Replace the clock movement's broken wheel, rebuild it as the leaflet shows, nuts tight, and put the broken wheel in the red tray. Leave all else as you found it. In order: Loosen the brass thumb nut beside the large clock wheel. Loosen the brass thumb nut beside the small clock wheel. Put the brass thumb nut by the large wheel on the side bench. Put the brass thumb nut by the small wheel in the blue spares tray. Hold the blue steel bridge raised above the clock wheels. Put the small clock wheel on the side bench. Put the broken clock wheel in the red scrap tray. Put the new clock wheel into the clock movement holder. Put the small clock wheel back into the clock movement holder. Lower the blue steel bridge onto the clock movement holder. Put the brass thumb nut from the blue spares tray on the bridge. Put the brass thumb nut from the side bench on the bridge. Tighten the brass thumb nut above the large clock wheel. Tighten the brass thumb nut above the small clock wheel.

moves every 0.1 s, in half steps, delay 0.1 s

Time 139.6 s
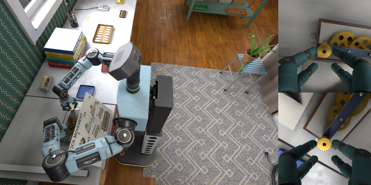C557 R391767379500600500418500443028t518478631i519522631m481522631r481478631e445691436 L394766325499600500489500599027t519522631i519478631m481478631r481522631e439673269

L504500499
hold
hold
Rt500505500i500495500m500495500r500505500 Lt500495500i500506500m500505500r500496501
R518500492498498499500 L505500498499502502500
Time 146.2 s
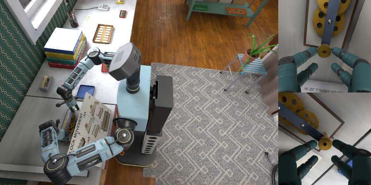C557 R397767379500600500427500568028t518478631i519522631m481522631r481478631e447692439 L391767320499600500595500532027t519522631i519478631m481478631r481522631e441675266

R489498502500344500500 L521500514500346500500e480512537
R488498498500346500500 L519500518500350500500e479510541
R492500493500362500500 L513500517498366499500
R497500490500384500500 L509500516498388499500
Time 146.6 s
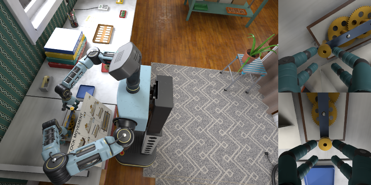C557 R393767380500600500401500489028t518478631i519522631m481522631r481478631e446691437 L394767323499600500537500593027t519522631i519478631m481478631r481522631e440673267

R502500490499412502500 L507500511498416499500
R506498489499438502500 L505500508500442500500
R510498491500462500500 L506500502500466500500
R513498492500480500500
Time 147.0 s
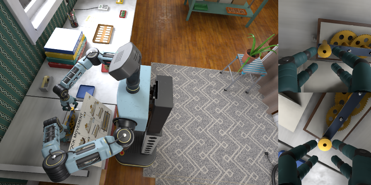C557 R391767379500600500417500444028t518478631i519522631m481522631r481478631e446691436 L394767325500600500491500600027t519522631i519478631m481478631r481522631e439673269

hold
hold
L504500499
hold
hold
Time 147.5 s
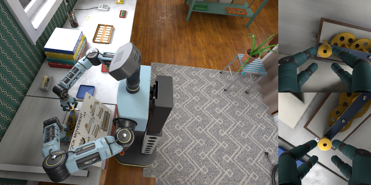C557 R391767379500600500419500441028t518478631i519522631m481522631r481478631e446691436 L394767325500600500487500599027t519522631i519478631m481478631r481522631e439673269

Rt500505500i500495500m500496500r500505500 Lt500495500i500504500m500504500r500496500
R515500493500498500500 L505500498499502502500
R515500493500500500500t500505500i500495500m500496500r500505500 Lt500495500i500504500m500504500r500496500
R515500493498504499500t501500500i500500499m500496500r500504500 L506500496497508501500t499500500i500499500m500504500r500496500
R517498495498518499500t500503499i500495498m500497499r500504498 L506502494498522499500t500497499i500503499m500502499r500497499
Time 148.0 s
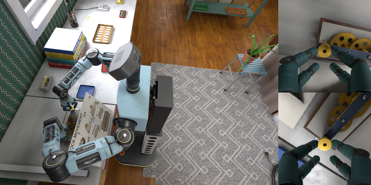C557 R391767379500600500419500442022t518482631i519520632m481518631r481483631e446691436 L394767325499600500488500599021t519518632i519481631m481482631r481518631e439673269

R520500497498540499500t500508497i500487496m500490497r500511496 L505502491498544499500t500492497i500511497m500509497r500491497e486520527
R526500499500576500500t500513495i500480493m500484493r500516493 L503502486500580500500t500487495i500518493m500515494r500485494e487520523
R530500500500610500500t500513495i500480492m500485493r500515493 L501500479500612500500t500486494i500519492m500515493r500485493
R532498499500634500500t500514495i500480492m500490495 L495500477497636501500t500486495i500520492m500511495r500489495
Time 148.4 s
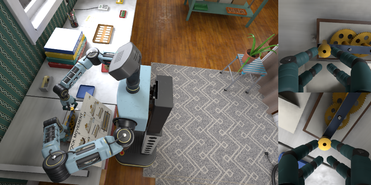C557 R392767380500600500405500468019t518483631i519518631m481507627r481494627e446691437 L394767324500600500517500599019t519517631i519482631m481493627r481507627e440673268

R534498495500644500500 L491500478497644501500m500507497
R531500490500646500500m500493497r500508497 L488500481498648499500e487530523
R528500487500648500500 L485500484498648499500e482528532
R524500485498648499500 L483500489500650500500e481526536
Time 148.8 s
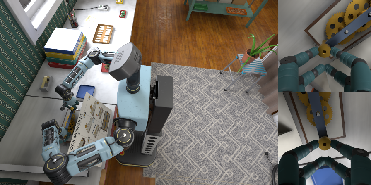C557 R396767380499600500411499546018t518483631i519518631m481507627r481495627e447692439 L392767321500600500583500556018t519517631i519482631m481494627r481506627e441675266

R521500482498648499500 L482500496500650500500e479528539
R516500478500648500500 L484500503500650500500e479532541
R513500477500648500500 L487500508500650500500e477534545
R506500477500648500500 L489500513500650500500e475534551
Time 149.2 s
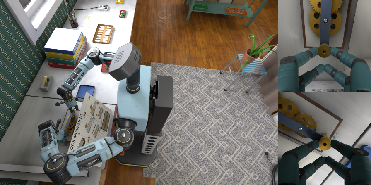C557 R398767377500600500476500597018t518483631i519518631m481507627r481495627e447693437 L389767320500600500597500475018t519516631i519482631m481494627r481506627e440677267

R504498478498648499500 L491500518500650500500e474534554
R499498478498648499500 L496500522497650501500e477534553
R497498480500646500500 L501500526497650501500e475528557
R494498481500646500500 L507500528500650500500
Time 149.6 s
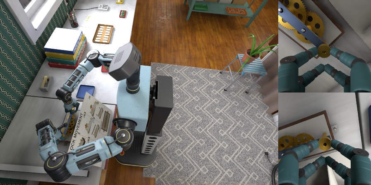C557 R397767373501600500556500583018t518483631i519518631m481507627r481495627e446695434 L385767322500600500546500411018t519516631i519482631m481494627r481506627e438678270

R492498482500646500500 L513500530500652500500
R492498487500646500500 L518500528500652500500
R491496490500646500500 L522500527500652500500e484524543
R494496494499644502500 L525500524498650499500e484520543
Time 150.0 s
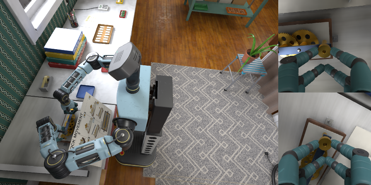C557 R394767371501600500599499513018t518484631i519518631m481507627r481495627e445696430 L385767326499600500464500407018t519517631i519482631m481494627r481506627e438680272

R494496498499644502500 L529500519498650499500e486518538
R498496499499642502500 L531500515498650499500e488520534
R501494503498642499500 L533500510498650499500
R504494506497642501500 L533500503498650499500
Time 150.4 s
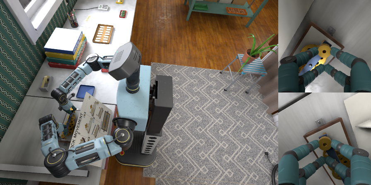C557 R390767372500600500575500434018t518484631i519518631m481507627r481495627e446698430 L388767329499600500406499465018t519516631i519482631m481494627r481506627e437679272

R508494507497640501500 L530500498498646499500
R512494507499624502500 L528500493498630499500e494516517
R516494504500602500500 L524500492500610500500
R516494497498574499500 L518500492500582500500
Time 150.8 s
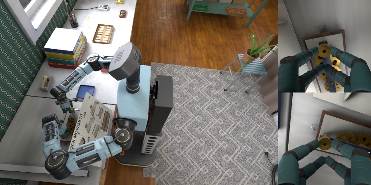C557 R389767376500600500505500400018t518484631i519518631m481507627r481495627e446699432 L392767329499600500409500543018t519517631i519482631m481494627r481506627e438680270

R517494495497550501500 L513500492500556500500
R516494491497526501500 L510500495498532499500
R517494487
hold
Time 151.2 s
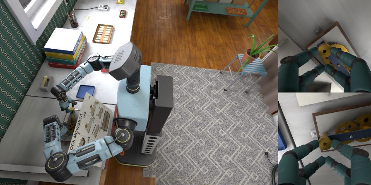C557 R389767377500600500473500404018t518484631i519518631m481507627r481495627e447700432 L393767328500600500428499569018t519517631i519482631m481494627r481506627e439680269

hold
hold
R516494485499490502500t500510496i500484494m500494497r500506497 L504500499499496502500t500490497i501515495m500505498r500495498
R515494482499480502500t500503499i500495498m500498499r500502499 L504500499499486502500t500497499i500505498m500502499r500498499
R515494476497440501500t500499500i500501500m500501500r500499500 L499500504499446502500t500501500i500499500m500499500r500501500
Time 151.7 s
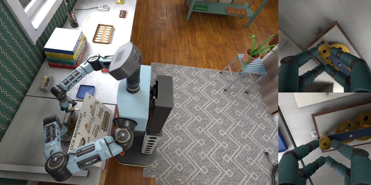C557 R389767377500600500473500404019t518483631i519518631m481507627r481495627e447699432 L393767328499600500428500570019t519517631i519482631m481494627r481506627e439680269

R517494470497394501500t500497500i500503500m500503500r500497500 L492500505500402500500t500503500i500497500m500497500r500503500e479518548
R519494464497358501500t500496500i500504500m500504500r500495500e487492447 L487502508500368500500t500504500i500496500m500496500r500504500e479518552
R524496464499344502500r500496500 L483500505500352500500e480520550
R527494467499342502500i500502500 L485498501500348500500e481522548
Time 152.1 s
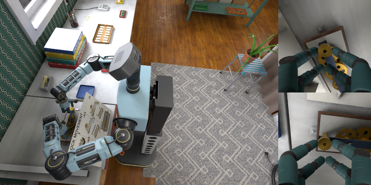C557 R389767375500600499526499403027t519479631i519522631m481511627r481491627e446698430 L391767329499600500403499524026t519521631i519479631m481491627r481509627e438680271

R534496470499342502500i500499500m500507502r500492502 L485500495500348500500i500501500m500494502r500507502e481520548
R537496475497342501500i500499500m500508503r500490503 L488500491500348500500i500501500m500492503r500509503e482518544
R536498481500342500500m500508503r500491503 L490500488498348499500m500491503r500509503
R536498488500342500500r500494502 L495500485498348499500i500499500m500493502r500506502
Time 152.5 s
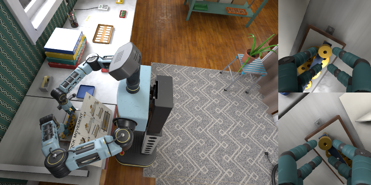C557 R391767371500600499591500458028t519478631i519522631m481517630r481483630e445697430 L387767328500600500419500441027t519522631i519479631m481484629r481516629e437680273

R536498496500344500500m500504501r500496501 L500500481498348499500i500499500r500504501e489518530
R536498500500344500500 L507500479500348500500m500497501e488516528
R533498508500344500500 L510500478500348500500r500502501e493512521
R530500511500344500500 L514500479500350500500e494518517
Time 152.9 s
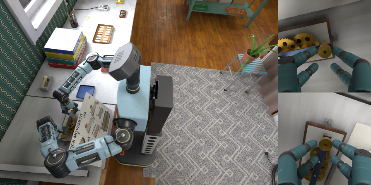C557 R395767372500600500591500542028t519478631i519522631m481521631r481479631e445695432 L385767325500600500494500400028t519522631i519478631m481479631r481521630e438679271

R526500516500346500500 L518500479500348500500e491514518
R520500520500346500500 L524500481498348499500
R515500523500346500500 L527500484498348499500
R509500522500344500500 L528502487498348499500e492514516
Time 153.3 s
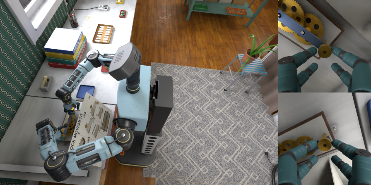C557 R397767375500600500527500596028t519478631i519522631m481522631r481478631e446693436 L386767321500600500573500431028t519522631i519478631m481478631r481522631e439677268

R505500521501344498500 L531502492500348500500e491510520
R499500521501344498500 L531500496499346502500e491506520
R495500519500346500500 L529500502499346502500e486508527
R493498514500346500500 L528500506500346500500e485508529
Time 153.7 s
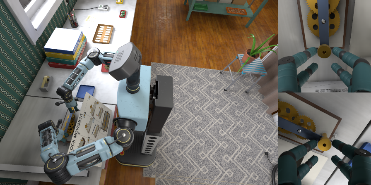C557 R397767378500600500443500582028t519478631i519522631m481522631r481478631e447692438 L390767320500600500599500511028t519522631i519478631m481478631r481522631e440676266

R490498509500344500500 L526500511500348500500
R490498503500344500500 L522500514500348500500
R488498498500346500500 L519500518500350500500
R493500491498362499500 L515500518500366500500e478514543
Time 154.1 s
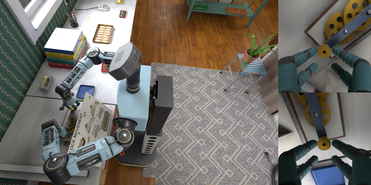C557 R394767380500600500400500510028t519478631i519522631m481522631r481478631e446691438 L393767322500600500556500583028t519522631i519478631m481478631r481522631e440674267

R497500490498384499500 L509502516500386500500
R502500490500412500500 L507500511498416499500
R506498489499436502500 L505500508497440501500
R510498489499462502500 L505500504497466501500
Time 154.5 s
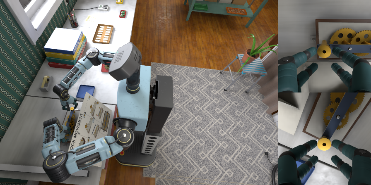C557 R391767380500600500414500450028t519478631i519522631m481522631r481478631e445691436 L394767325500600500497500600028t519522631i519478631m481478631r481522631e439673269

hold
hold
hold
L505500498500500500500
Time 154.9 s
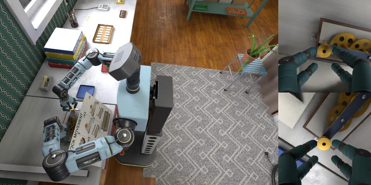C557 R390767379499600500419499441028t519478631i519522631m481522631r481478631e445691436 L394767325500600500487500599028t519522631i519478631m481478631r481522631e439673269

hold
hold
Rt500504500i500495500m500495500r500505500 Lt500494500i500505500m500505500r500495500
L505500498499502502500
R517500493500498500500t500504500i500495500 L505500498499504502500t500494500i500505500m500505500r500494500
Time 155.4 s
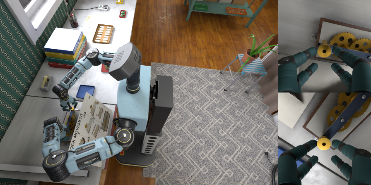C557 R390767379499600500419499441024t519480631i519520631m481520631r481480631e445691436 L394767325500600500487500599023t519519631i519480631m481480631r481520631e439673269

R517498493500504500500t500501500i500498500 L505500498498508499500t500498500i500502500m500501500r500498500
R519500494500520500500t500510497i500485494m500486495r500514495 L504500495498522499500t500489496i500516494m500515495r500485494
R520500497500540500500t500519492i500470485m500473486r500528486 L503502491498544499500t500480490i500530485m500527486r500473485
R526500499500578500500t500526486i500462475m500466477r500534477 L502500484499580502500t500478488i500533481m500529483r500471483e489522519
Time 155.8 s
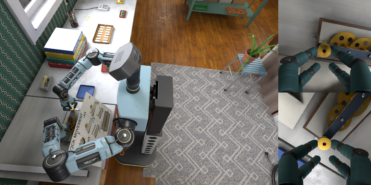C557 R391767380499600500415499447019t518482631i519517631m481511629r481490629e446691436 L394767325500600500494500600019t519516631i519481631m481490629r481510629e439674269

R530498500500612500500t500524487i500464477m500477484r500523484 L501500479499614502500t500482491i500529485m500516490r500484491e489522517
R532498499500636500500t500525488i500464478m500477485r500523485 L495500477499638502500t500483492i500527486m500513492r500487492e489524517
R532498494498646499500 L491500478499648502500t500482492i500529486m500515492r500485492e489528517
R531498490498648499500t500526487i500462476m500476484r500524483 L488498481500650500500t500481492i500530485m500516491r500484491e489530519
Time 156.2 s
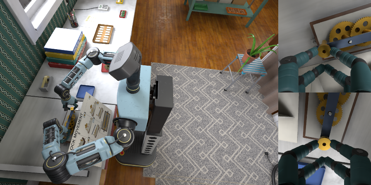C557 R394767380499600501400499507017t518483630i519516631m481505626r481495626e446691438 L394767322500600500554500584018t519516630i519482631m481495627r481505626e440674267

R528498487500648500500 L484498486500650500500e484534528
R525498484500650500500 L480498491500652500500e481534534
R520498480500650500500t501525488i500463477m500476485r500523484 L482498498499652502500e480532537
R516498478499650502500 L483498505499652502500e478532543
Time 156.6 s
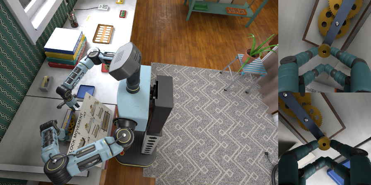C557 R397767379500600501440499580017t518483630i519516631m481505626r481495626e447692438 L390767320500600501599500515018t519516630i519482631m481494627r481505626e440676266

R511498476499650502500 L486498510499652502500t499482492i500528486m500515492r500486492e477532547
R507498475499650502500i500464478m500477485r500523485 L488498515500652500500e475534551
R502498475499650502500t500524489r500522486 L493498521500652500500e473532556
R498498476499650502500 L498498525500652500500e476530555
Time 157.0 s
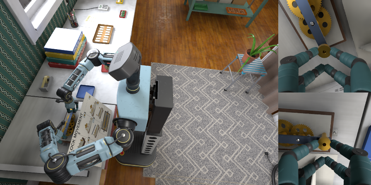C557 R398767375500600501521499598017t519483630i519516631m481505627r481495627e446694436 L387767321500600501576500435018t518516630i519482631m481494627r481505626e439678268

R495498479499650502500t500523489i500465479m500478486 L501498526500654500500e475530557
R492498480499648502500m500479486r500522486 L507498528500654500500i500527487m500514492e478528554
R491496484499648502500t500523490i500465480m500479487 L513498530500654500500e478530554
R490496488500648500500 L520498528500652500500e480530550
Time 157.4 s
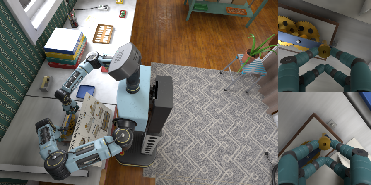C557 R396767371501600501588499548017t518483630i519517631m481505627r481495627e445696432 L385767324501600500501500400018t518516630i519482631m481494627r481505626e438679272

R491496490500646500500 L522498527500652500500e484530543
R491496495499646502500t500522490i500466480m500480487r500521487 L528498523500654500500e486528538
R494494498499646502500t500521491i500466481m500481488r500520488 L529498519500654500500e487522536
R499494504499646502500t501520491i500467482m500482489r500519489 L531498513500654500500e488518532
